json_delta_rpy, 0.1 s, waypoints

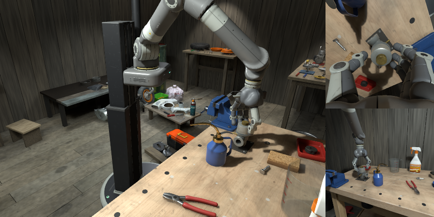R 599 -238 107, 0 0 -100, -44 90 0, 67, tips 0 -46 176, 30 44 178, 0 45 178, -30 44 178. Camera 501 -1148 558, -26 87 -41, 96 29 1

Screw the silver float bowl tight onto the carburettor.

{"arm": {"position": {"x": -0.1, "y": 0.5, "z": -0.5}, "rotation": {"roll": 0.0, "pitch": 0.0, "yaw": 25.5}, "thumb": {"thumb_x": 0.0, "thumb_y": -0.4, "thumb_z": 0.0}, "index": {"index_x": 0.0, "index_y": -0.5, "index_z": 0.7}, "middle": {"middle_x": 0.0, "middle_y": -0.4, "middle_z": 0.0}, "ring": {"ring_x": 0.0, "ring_y": -0.9, "ring_z": -0.2}}}
